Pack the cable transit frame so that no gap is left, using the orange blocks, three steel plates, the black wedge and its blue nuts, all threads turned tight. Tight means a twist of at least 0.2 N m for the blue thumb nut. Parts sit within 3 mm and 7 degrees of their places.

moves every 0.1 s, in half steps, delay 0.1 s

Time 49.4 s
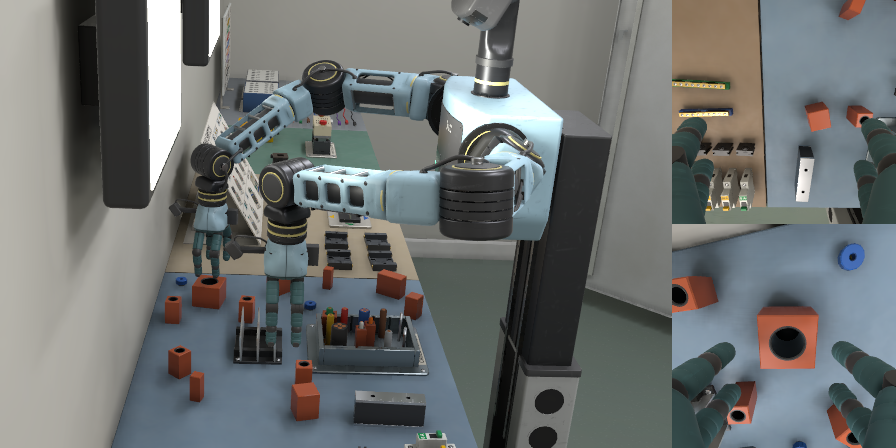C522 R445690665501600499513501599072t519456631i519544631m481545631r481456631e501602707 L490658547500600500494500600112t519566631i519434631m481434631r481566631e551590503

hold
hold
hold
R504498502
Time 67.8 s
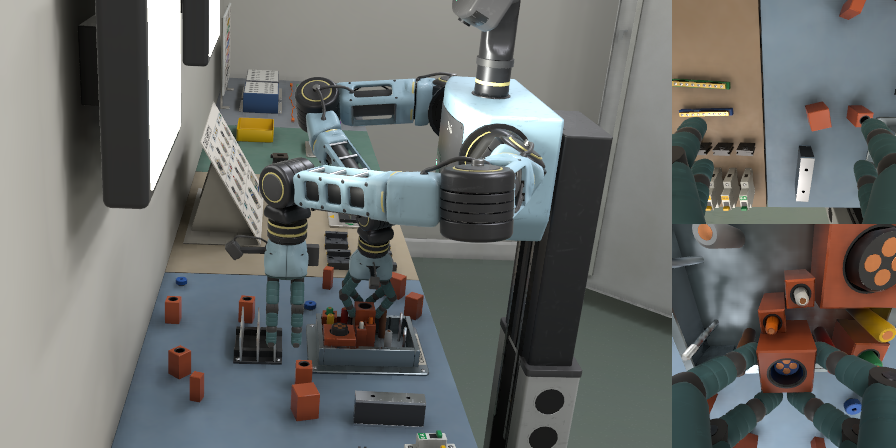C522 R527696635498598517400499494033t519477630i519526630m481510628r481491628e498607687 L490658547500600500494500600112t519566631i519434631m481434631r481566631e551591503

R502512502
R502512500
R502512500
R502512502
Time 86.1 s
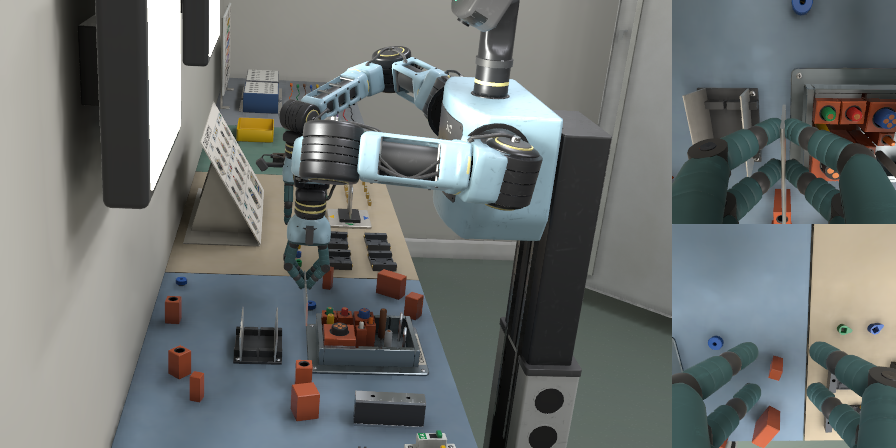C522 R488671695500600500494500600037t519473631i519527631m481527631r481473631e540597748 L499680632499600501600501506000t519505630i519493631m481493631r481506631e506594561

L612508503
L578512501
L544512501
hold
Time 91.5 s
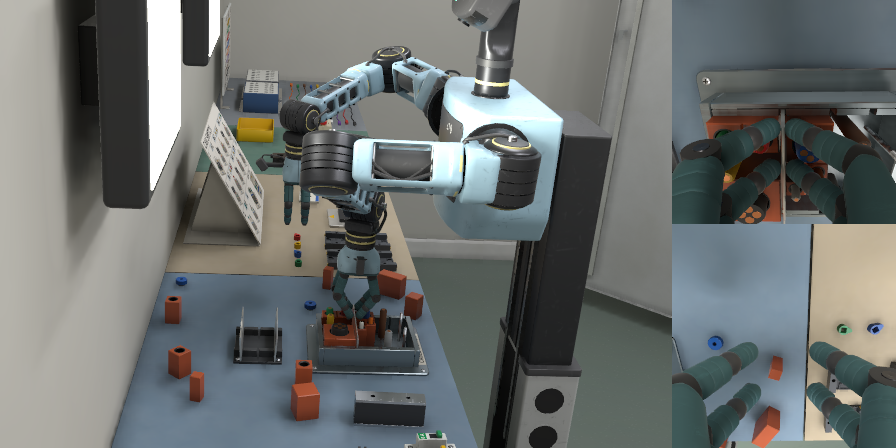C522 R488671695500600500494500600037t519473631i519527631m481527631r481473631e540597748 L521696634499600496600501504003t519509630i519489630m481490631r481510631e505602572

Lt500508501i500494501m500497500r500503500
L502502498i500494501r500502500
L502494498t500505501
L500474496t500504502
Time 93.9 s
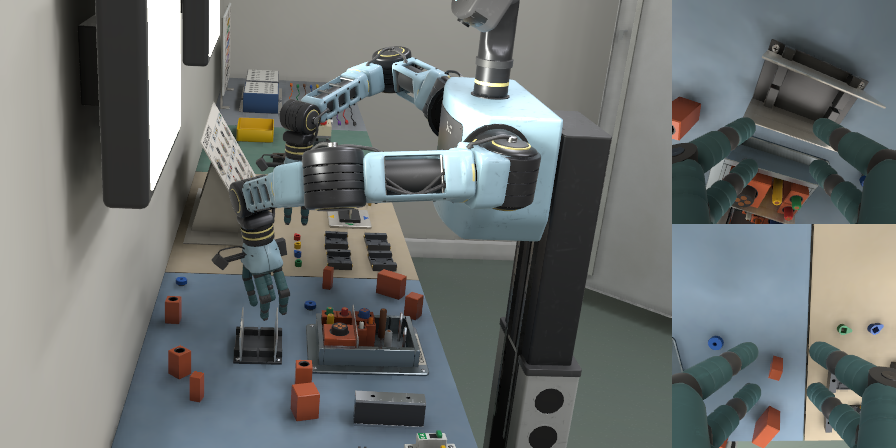C522 R488670695500600500494500600037t519473631i519527631m481527631r481473631e540597749 L478686614515599507452501588042t519529631i519471631m481471631r481529631e507602551

L440498466504414498500
L440498466504414498500
L440498468504414498500
L440500468504414498500
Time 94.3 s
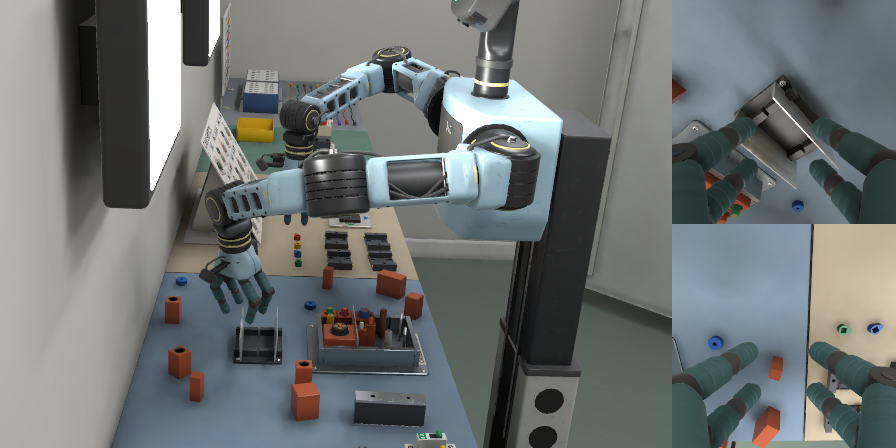C522 R488671695500600500494500600037t519473631i519527631m481527631r481473631e540597749 L467686609511598515415501553042t519529631i519471631m481471631r481529631e508603547

L440500468504412500500e502500492
L440498468504412500500e502498494
L440498468504414502500e502494496
L440498468506414502500e498496502
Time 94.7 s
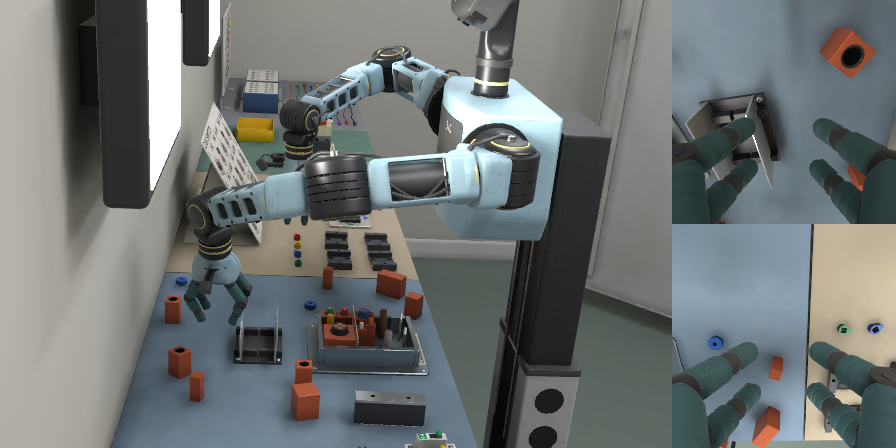C522 R488671695500600500494500600037t519473631i519527631m481527631r481473631e540597749 L456686604502598521400501505042t519529631i519471631m481471631r481529631e509603545

L440498468504414502500e498496506
L440498468504412502500
L442500472504414504500
L446502473504414504500
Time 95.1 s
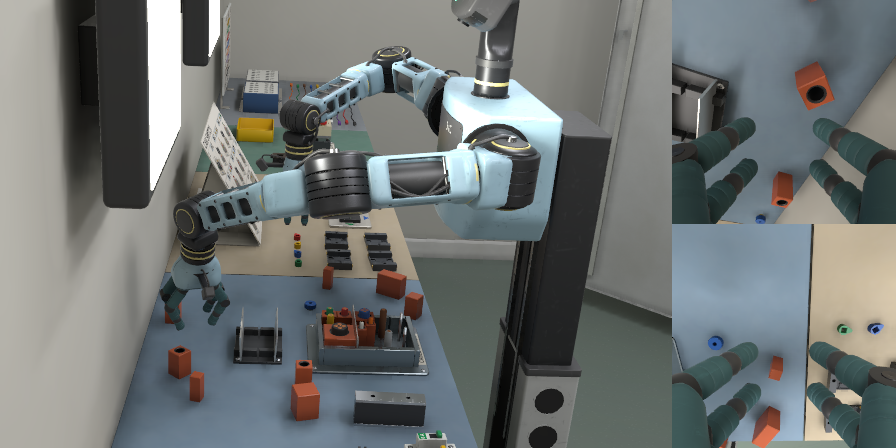C522 R488671695500600500494500600037t519473631i519527631m481527631r481473631e540597749 L445686599491597522410501456042t519529631i519471631m481471631r481529631e508602546

L453510477504424504500
L467524482502448504500
L481530489502472502500
L492524494
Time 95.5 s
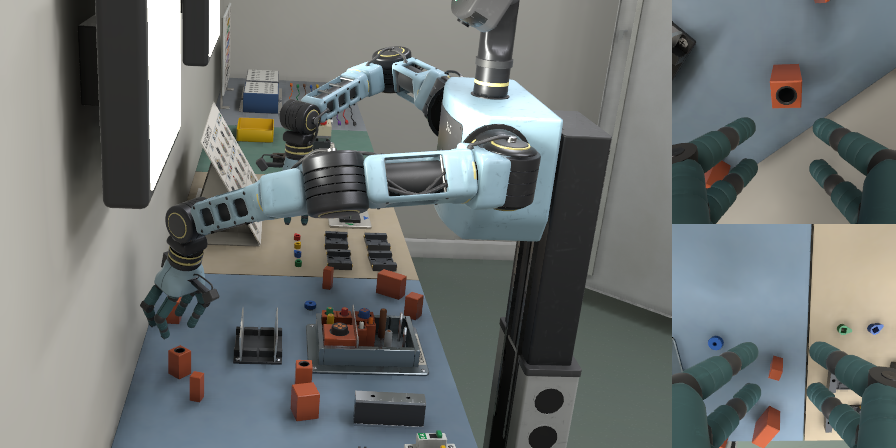C522 R488670695500600500494500600037t519473631i519527631m481527631r481473631e540597749 L437690595481597517436501424042t519529631i519471631m481471631r481529631e507604549

hold
hold
hold
L506512498498502502500
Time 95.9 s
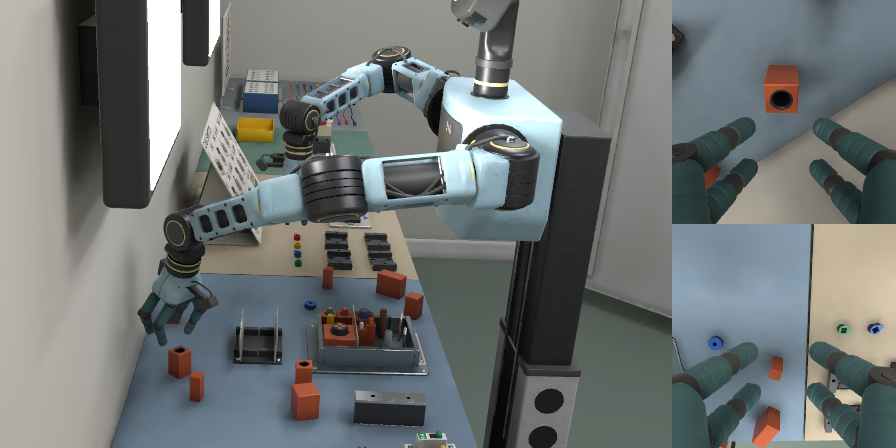C522 R488671695500600500494500600037t519473631i519527631m481527631r481473631e540597749 L437691595480596517437501423042t519529631i519471631m481471631r481529631e507605550

L508526497
L508538497
L506540498498500500500
L506540498
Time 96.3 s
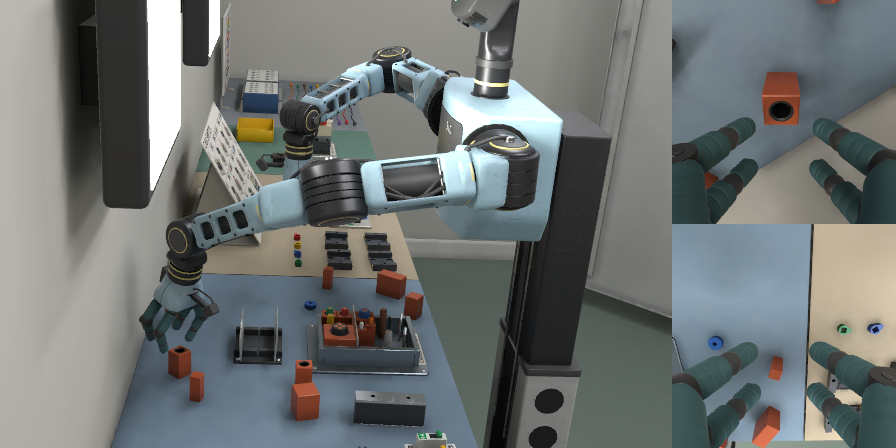C522 R488671695500600500494500600037t519473631i519527631m481527631r481473631e540597749 L437696595480597517436500423042t519529631i519471631m481471631r481529631e507607550

L504534498t500494500i500506500m500506500r500494500
L504524498t500488500i500512500m500512500r500488500
Lt500488500i500512500m500512500r500488500
Lt500489500i500511500m500511500r500489500
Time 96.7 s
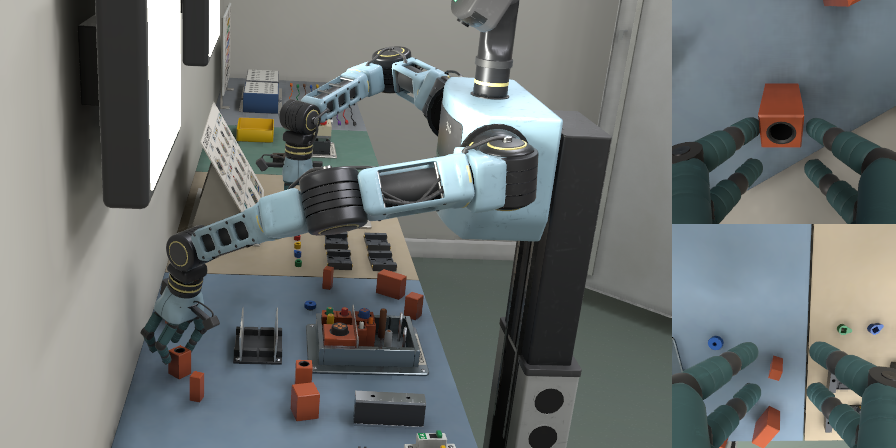C522 R488671695500600500494500600037t519473631i519527631m481527631r481473631e540597749 L437701595480597516436499423028t519522631i519477631m481477631r481522631e507611552

Lt500497498i500507498m500506498r500495498
Lt500491496i500516494m500512495r500489495
Lt500486493i500525488m500518490r500482491
Lt500485494
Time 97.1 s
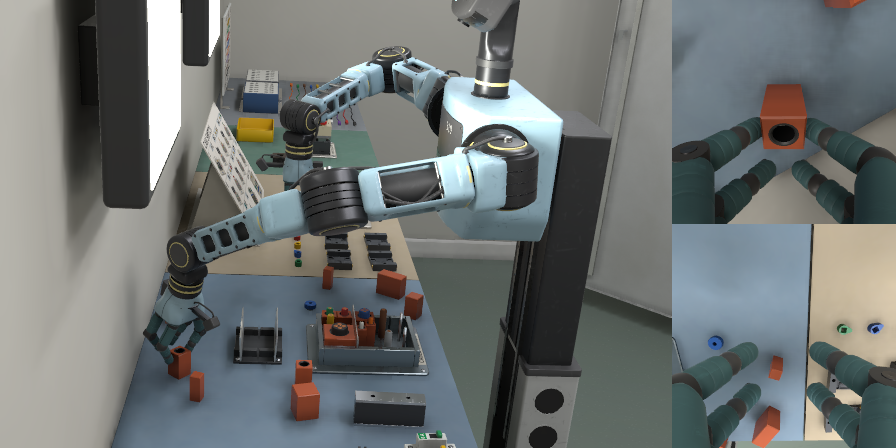C522 R488671695500600500494500600037t519473631i519527631m481527631r481473631e540597749 L437701595480597516436499423024t519520631i519480631m481488629r481512629e507611552

L504494498t500482493i500526489m500513494r500487494
L504474498
L504448498m500509496
L508422500
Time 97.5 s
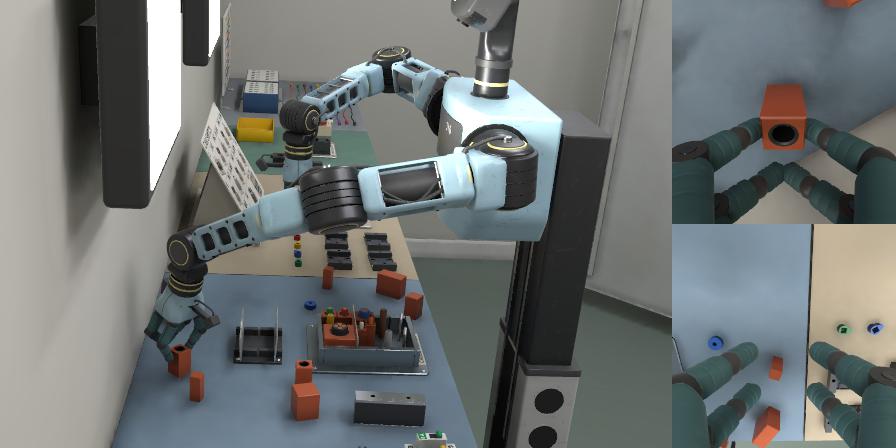C522 R488671695500600500494500600037t519473631i519527631m481527631r481473631e540597749 L437700595480597516436499423023t519519630i519480631m481494626r481506626e507610552

L516406501500502500500
L528412502500512500500
L538428500500526500500
L546448503500548500500
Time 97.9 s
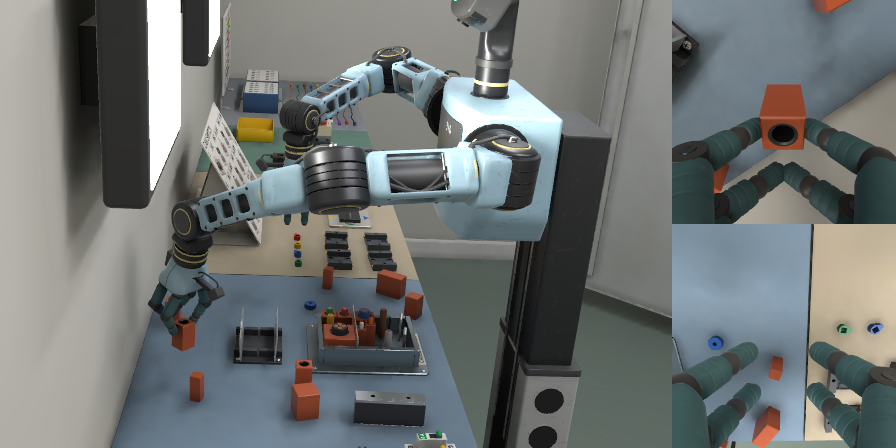C522 R488671695500600500494500600037t519473631i519527631m481527631r481473631e540597749 L440685595480597516434499425023t519519630i519480631m481494626r481506626e508601547

L550464503500568498500
L558478504500580498500
L564486504502584498500
L570494506502584498500
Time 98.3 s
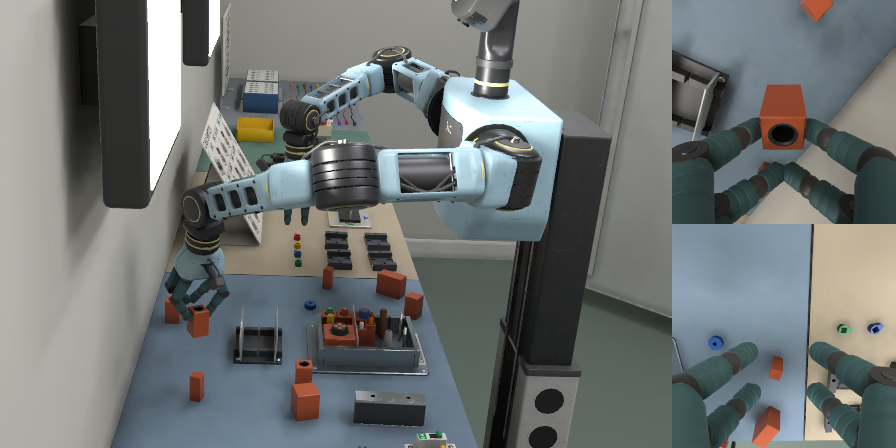C522 R488671695500600500494500600037t519473631i519527631m481527631r481473631e540597749 L449680596488597522411499455023t519519630i519480631m481494626r481506626e511597540

L572496506502586500500e511502477
L574498507500586500500
L576498509500586500500
L576500509500584498500
